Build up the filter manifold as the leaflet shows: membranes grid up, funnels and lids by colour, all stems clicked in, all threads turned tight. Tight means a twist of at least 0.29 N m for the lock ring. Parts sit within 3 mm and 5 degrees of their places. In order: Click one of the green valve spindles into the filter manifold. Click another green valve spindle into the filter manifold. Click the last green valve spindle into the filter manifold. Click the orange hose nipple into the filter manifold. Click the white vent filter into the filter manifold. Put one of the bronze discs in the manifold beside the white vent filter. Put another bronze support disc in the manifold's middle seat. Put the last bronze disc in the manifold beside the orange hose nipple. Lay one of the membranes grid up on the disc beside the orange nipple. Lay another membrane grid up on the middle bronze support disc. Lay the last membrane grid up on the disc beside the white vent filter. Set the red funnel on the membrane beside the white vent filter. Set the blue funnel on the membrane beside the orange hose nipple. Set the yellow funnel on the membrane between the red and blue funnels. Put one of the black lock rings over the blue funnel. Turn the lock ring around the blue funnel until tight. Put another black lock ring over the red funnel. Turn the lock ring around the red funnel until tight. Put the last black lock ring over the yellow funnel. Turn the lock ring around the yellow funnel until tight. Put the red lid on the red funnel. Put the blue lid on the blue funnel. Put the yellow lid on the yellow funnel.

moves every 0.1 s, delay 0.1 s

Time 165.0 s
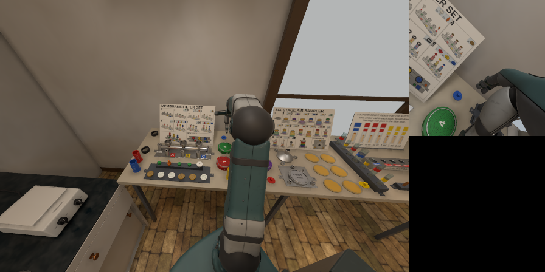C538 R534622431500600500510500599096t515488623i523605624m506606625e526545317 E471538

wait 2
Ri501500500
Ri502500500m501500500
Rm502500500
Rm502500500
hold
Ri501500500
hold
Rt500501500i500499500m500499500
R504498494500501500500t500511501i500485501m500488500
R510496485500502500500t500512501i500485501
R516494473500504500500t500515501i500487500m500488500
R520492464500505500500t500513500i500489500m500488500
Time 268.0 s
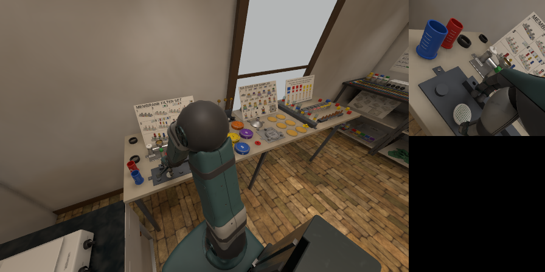C541 R448664365500600500442500581050t515514625i524579625m506580625e498538302 E462541

hold
R500500500
R500500500t500501500i500499500
R500506500501500501500t500505500i499497500m500498500
R500513500t500501500i500499500m500500501
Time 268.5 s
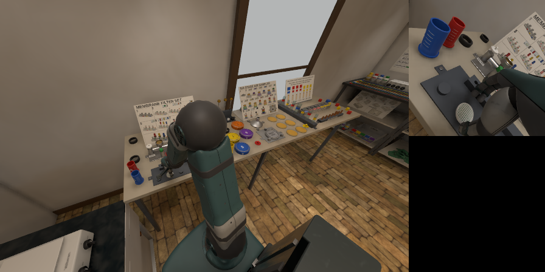C541 R448664365500600500442500581050t515514625i524579625m506580625e497539303 E462541

R500515500501500501500t500505500i500498500m500498500
R501514500t500499500i500501500
R501508500
hold
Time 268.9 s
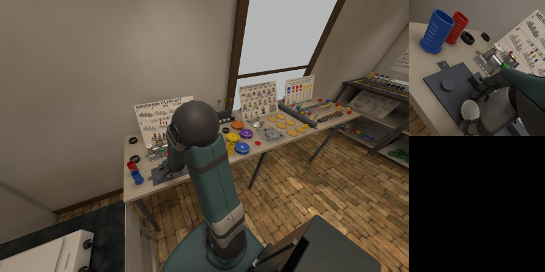C541 R448670365499600502442498581045t515518625i524577626m506578625e493541308 E462541

hold
Rt500505500i500495500m500495500
R500500500
Rt500505500i500495500m500495500
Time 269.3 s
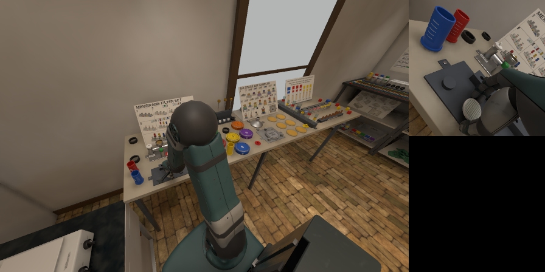C541 R448671365499600502442498581042t515518625i524576626m506575625e493541308 E462541

Rt500505500i500494500m500495500
Rt500505500i500495500m500495500
Rt500500499i500494500m500501500
Rt500504499i500499499m500499499
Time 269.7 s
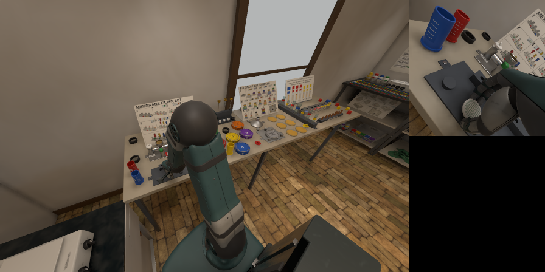C541 R448671365499600502442498581035t515521625i524571626m506571626e493541308 E462541

Rt500509498i499498499m500497499
Rt501512498i499497499m500495499
Rt501508498i499497499m500497499
Rt501507499i500496499m500496499
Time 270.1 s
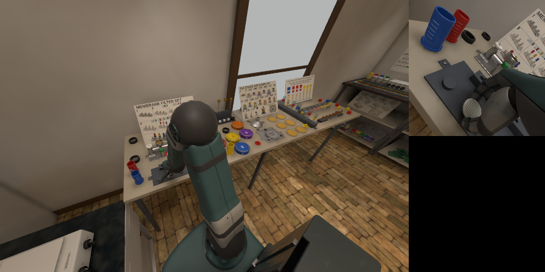C541 R448671365499600502442498581034t515523624i524571625m506572625e493541308 E462541

Rt501507499
hold
R500498500t501508499
R499488502499500499500
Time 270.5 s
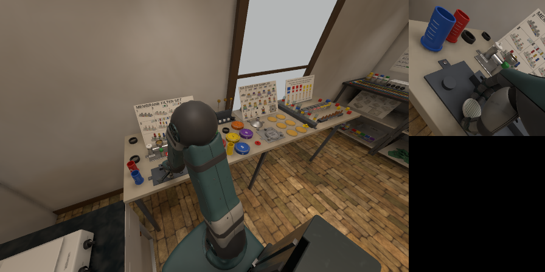C541 R448671365499600502442498581034t515522624i524571625m506571625e493541308 E462541

R497477506498500499500t500509499
R493469514498501499500
R488465524t500509498
R485466532500501500500t501509498
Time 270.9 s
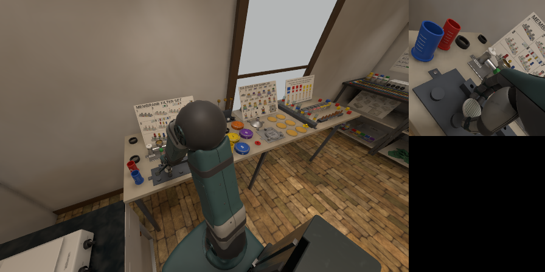C541 R446660369500600500442500582033t515523625i524571625m506571625e497539304 E462541

R483469536500502500500i499495500m500495499
R482473538
R481476539501501500500t501510498i499495499
R480481541501501500500m500495498
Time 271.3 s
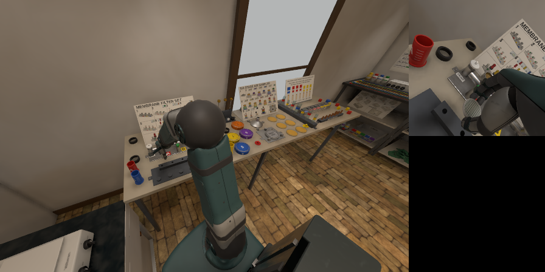C541 R439647384500600500444501583033t515523624i524571626m506571625e496539305 E462541

R479487543
R479493545500502501500
R479498545
R480505543501501500500
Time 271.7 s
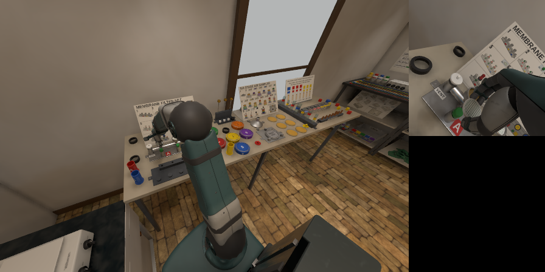C541 R429642403500600499446501584033t516523624i524571625m506571625e491545315 E462541

R482511538
R488518524501501501500
R495522510
R500515502
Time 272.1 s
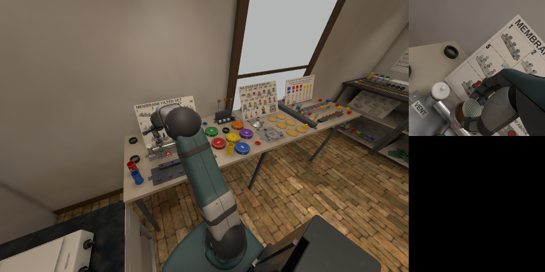C541 R423648416500600499447501585033t516523624i524571625m506571625e484555327 E462541

hold
hold
hold
R500501499501500500500
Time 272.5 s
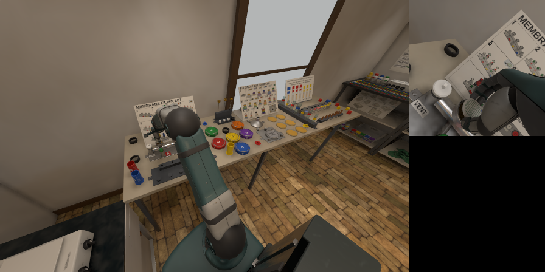C541 R423651417500600500447500585033t516523624i524571625m506571625e483556328 E462541

R501503500502500501500
R501503500
R500502500t500508498i499496499m500496499
Rt500503500i500499500m500499500
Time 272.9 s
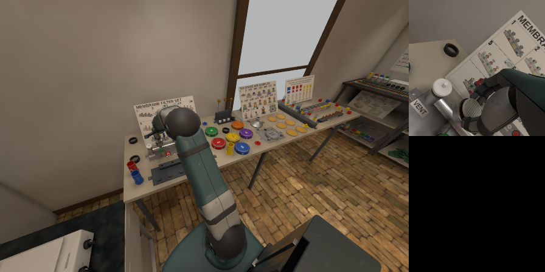C541 R423652417499600502447498585033t516523624i524571625m506571625e483556328 E462541

R500501500t500499500i500501500m500501500
Rt500497500i500503500m500503500
Rt500497500i500504500m500504500
hold
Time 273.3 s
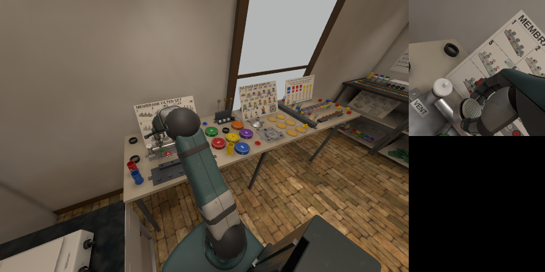C541 R423652417499600502447498585038t515520624i524573625m506573625e483556328 E462541

Rt500498500
Ri500501500
hold
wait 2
R499488499499500499500
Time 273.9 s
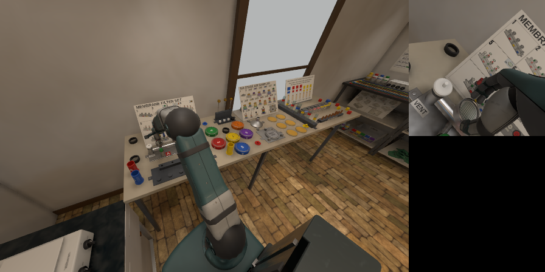C541 R423652417499600502447498585042t515518624i524575625m506575625e483556328 E462541

R497477495498499499500t500494500i500506500m500506500
R490473485499497499500t500493500i500507500m500507500
R482478474499495500500
R477486466500493500500
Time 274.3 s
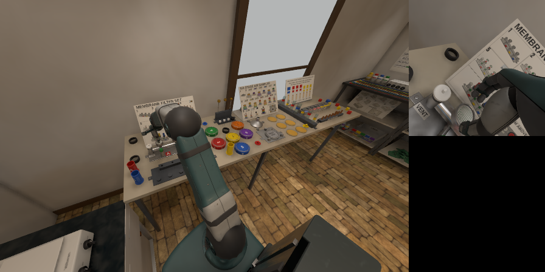C541 R421644414500600500445500584051t515514625i524580625m507580625e484553325 E462541

R474494461500492500500t500499500
R472499458500491500500
R471500458499491500500
R471501458499491500500
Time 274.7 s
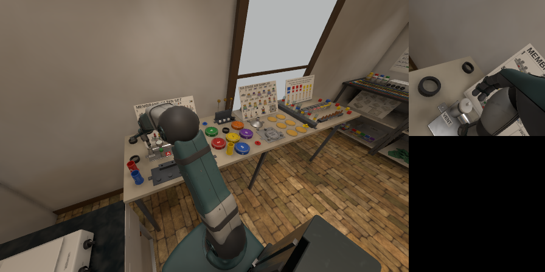C541 R411641398500600501436499577056t515511624i524582625m507582625e483549317 E462541

R471502457499491500500
R472505458500491500500
R474509462500492500500
R481515473499495500500
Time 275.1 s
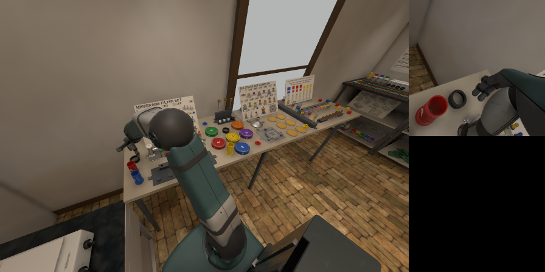C541 R399642381500600500426500567056t515511624i524582625m507582625e480547311 E462541

R489518483499497500500
R495512492
hold
R499500499
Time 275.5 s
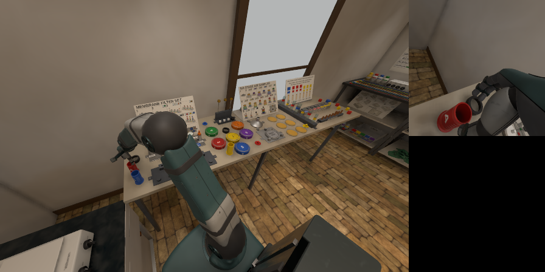C541 R394648373501600500422501563056t515511624i524582625m507582625e476548310 E462541

hold
R500501500t500504500i500496500m500496500
R500508499i500498500m500498500
R500517498t500504500i500496500m500496500
R500524498t500503500i500498500m500499500
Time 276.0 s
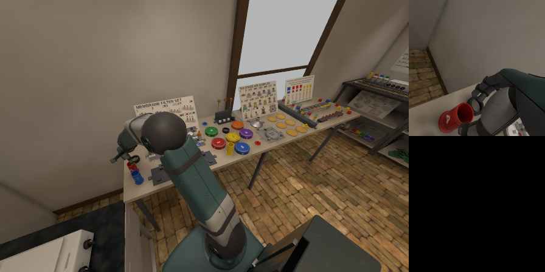C541 R393649372500600500422500563051t515514624i524580625m506580625e476549310 E462541

R500526499t500499500i500499500
R500523500t500504500i500498500m500498500
R500518500t500500499i500499500m500499500
R501509500t500501500i499500500
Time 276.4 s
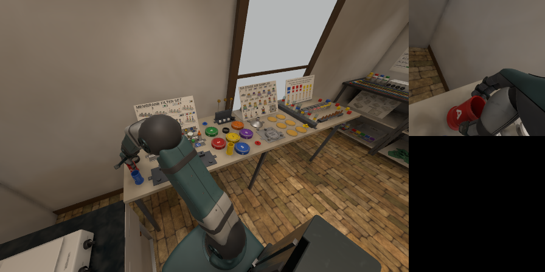C541 R393660372500600499422501563048t515515625i524578625m506579625e472552313 E462541

R501503500t500499500i500501500
hold
Rt500505500i500495500m500495500
Ri500495500
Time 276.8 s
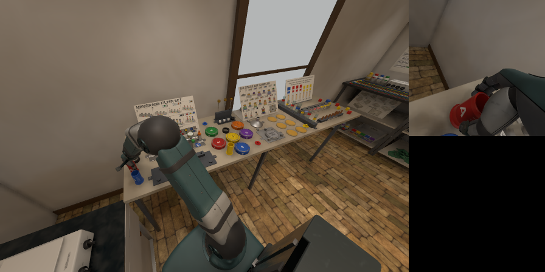C541 R394662372500600500422500563047t515516624i524578625m506578625e471553314 E462541

Ri500495500m500495500
Rt500504500i500495500m500495500
Rt500504500i500495500m500499500
Rt500499500i500495500m500501500
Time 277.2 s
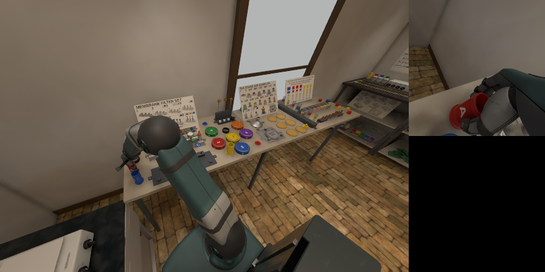C541 R394662372500600500422500563037t515520624i524572625m506572625e471553314 E462541

Rt500503499i500499499m500498499
Rt500508499i500498499m500496499
hold
Rt501507499
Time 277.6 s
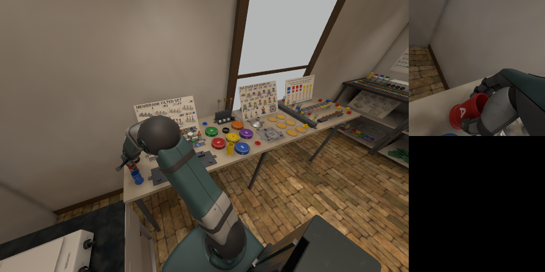C541 R394662372500600500422500563036t515521624i524571625m506572625e471553314 E462541

Ri499497500
Rt501507499m500496499
hold
R500498500
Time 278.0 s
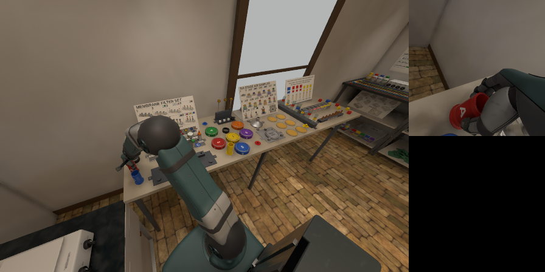C541 R394662372500600500422500563035t515521624i524571626m507572625e471553314 E462541

R501487501i500496499
R503475505t500508499
R510466514501503500500
R516463524500506500500
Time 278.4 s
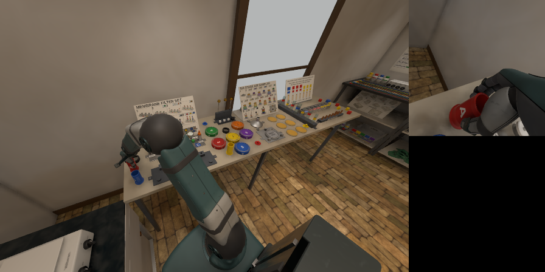C541 R395655373500600500423500564035t515521624i524571625m507572625e473551313 E462541

R521467533500507500500
R525473539500508500500
R527476541500509500500
R528477542500509500500
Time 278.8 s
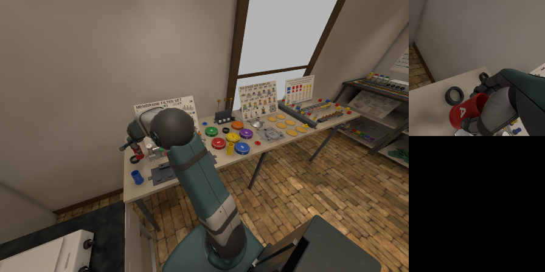C541 R404642388500600500431500572035t515521625i524571625m507572625e480548313 E462541

R529480543500509500500
R529485544500509500500m500496499
R529492545500508500500t501509498i499496499m500495499
R528500543501508500500t501510498
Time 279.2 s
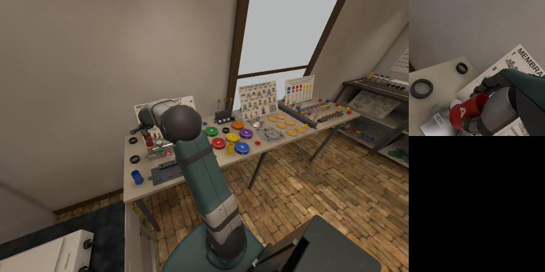C541 R415634406500600500441500581035t515521625i524571625m507572625e484548318 E462541

R521511530501505500500
R512518516500503500500
R505513506
R502505502
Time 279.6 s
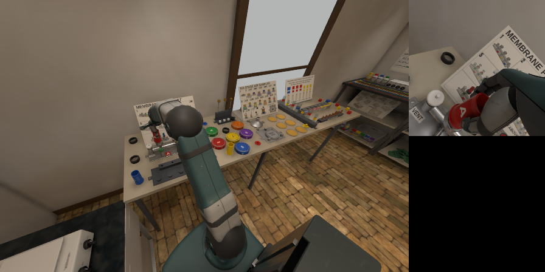C541 R423639416500600499447500585035t515522624i524571625m507572625e485552325 E462541

hold
hold
R500501501
R501503501
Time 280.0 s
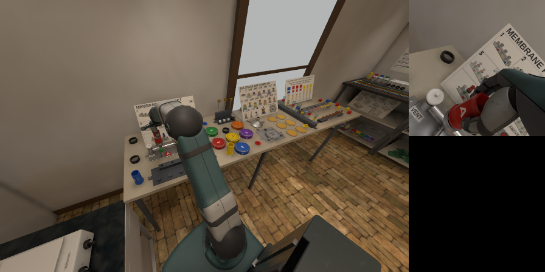C541 R423639416500600500447500585035t515522624i524571625m507572625e485553325 E462541

R501504501
R500505501
R500505500
R500504500
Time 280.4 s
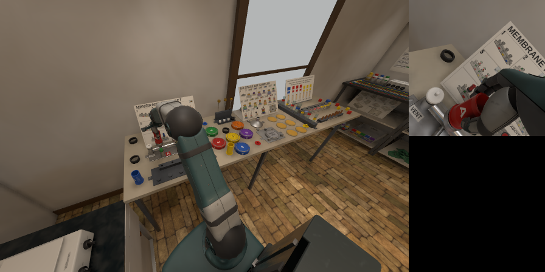C541 R423641417500600500447500585035t515522624i524571625m507572625e485553326 E462541

hold
R500501500
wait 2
Rt500505499i500498500m500497499
Rt500499500i500499500m500499500
Rt500498500i500502500m500502500
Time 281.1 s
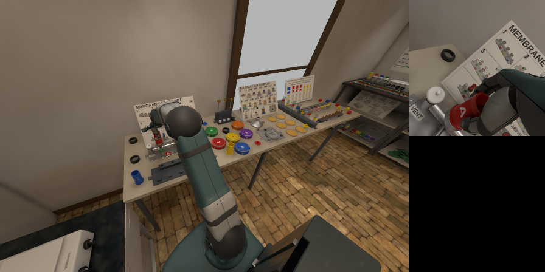C541 R423642417500600500447500585036t515521624i524571625m507572625e484554326 E462541

Rt500496500i500504500m500505500
Rt500494500i500508500m500508500
hold
Ri500504500m500503500
Rt500499500
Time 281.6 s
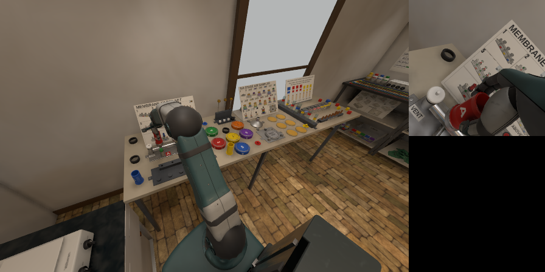C541 R423642417500600500447500585048t515515624i524578625m507579625e484554326 E462541

R500494500
R500482500
R500469499
R500458498
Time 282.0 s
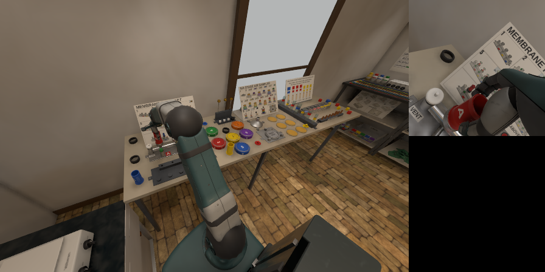C541 R423639417500600500447500585050t515514624i524579625m507580625e485553325 E462541

R497460488500498500500t500497500i500503500m500503500
R492472473500496500500
R489490461500494500500
R487506456500493500500
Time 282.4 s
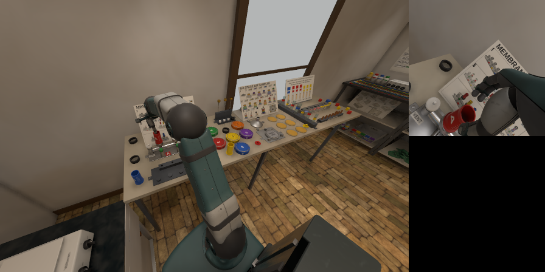C541 R421624411500600500444500583054t515512624i524581625m507582625e488547318 E462541

R487515454500493500500
R486519454499493500500
R486520454499493500500
R486520455499492500500
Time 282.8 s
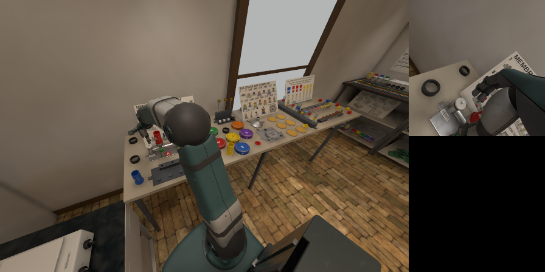C541 R416628392500600501436499577056t515511624i524582625m507583625e490542309 E462541

R486519454500492500500
R485520454500492500500
R486520455499492500500
R486521455499491500500
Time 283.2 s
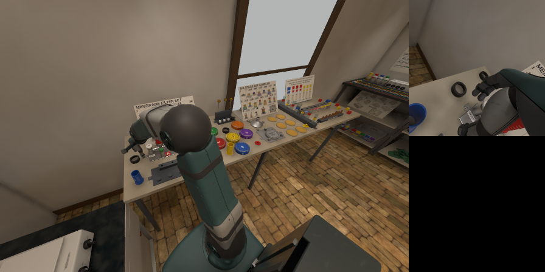C541 R411637373500600501427499569056t515511624i524582625m507583625e489540303 E462541

R488521462500492500500
R491520473500495500500
R495516484499497500500
hold
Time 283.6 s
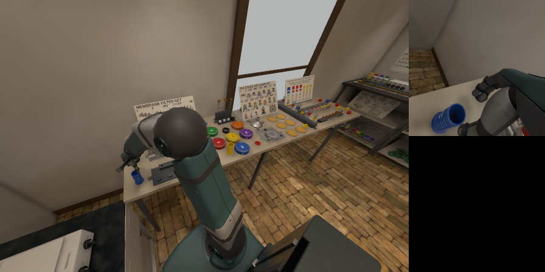C541 R406646358500600501420500561056t515511624i524582625m507583625e487540300 E462541

hold
hold
R499500500
R500505500t500503500i500499500m500499500
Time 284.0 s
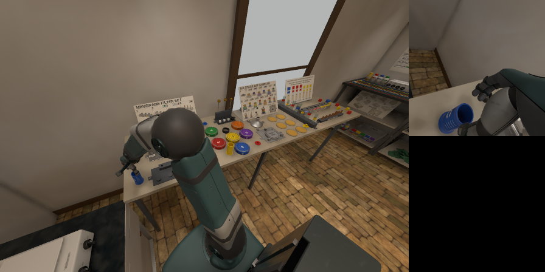C541 R406648356500600500420500560056t515511624i524582625m507583625e486541300 E462541

R501513499t500507500i500497500m500497500
R501520499t500502500i500499500m500499500
R501525500t500505500i500497500m500497500
R500525500t500501500i500499500m500499500
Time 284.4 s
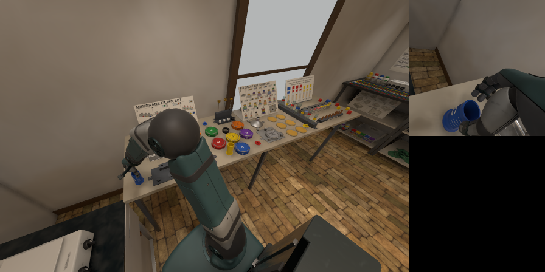C541 R406654356500600500420500560050t515515624i524580625m507581625e484542302 E462541

R500521500t500505500i500497500m500497500
R500513500t500499500i500499500
Rt500498500m500499500
R501501500
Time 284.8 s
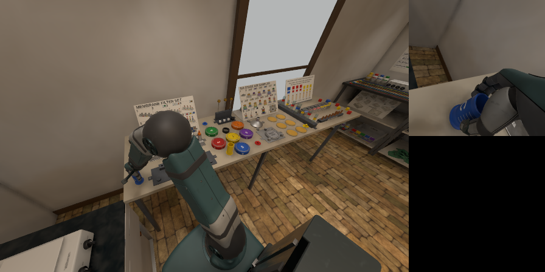C541 R406662356500600500420500560045t515518625i524578625m507578625e480545305 E462541

Rt500504500i500495500m500495500
hold
Ri500495500m500495500
Rt500504500i500495500m500495500
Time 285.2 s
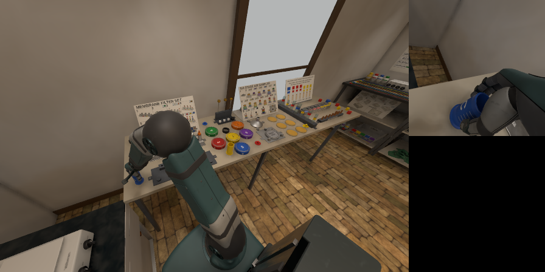C541 R406662356500600500420500560039t515520625i524574625m507574625e479545305 E462541

Rt500504500i500495500m500498500
Rt500499500i500495500m500500499
Rt500503499i500499499m500498499
Rt500508498i499498499m500496499
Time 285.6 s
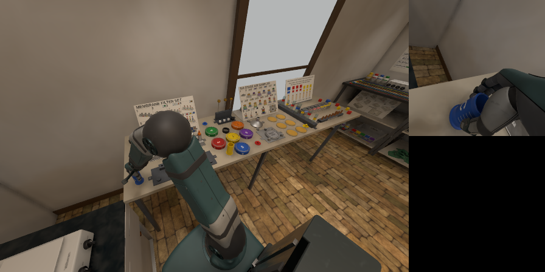C541 R406662356500600500420500560037t515519625i524570626m507573625e479545305 E462541

Rt501512498i499497499m500495499
Rt501510498
hold
Rm499494499
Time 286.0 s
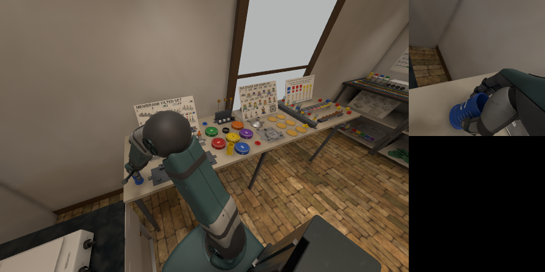C541 R406662356500600500420500560035t515522624i524571625m507572625e479545305 E462541

Ri500495499
hold
hold
R501488502500501500500t500510498
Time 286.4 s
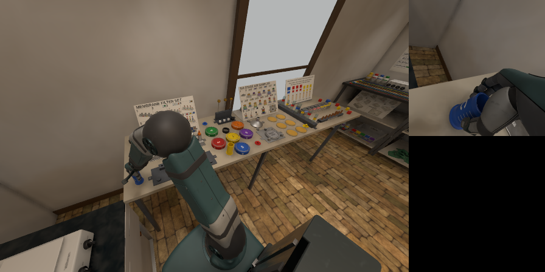C541 R406662356500600500420500560034t516522624i524570625m506571625e479545305 E462541

R504475505500502500500
R511467514500504500500
R519467524500507500500
R526474532500509500500
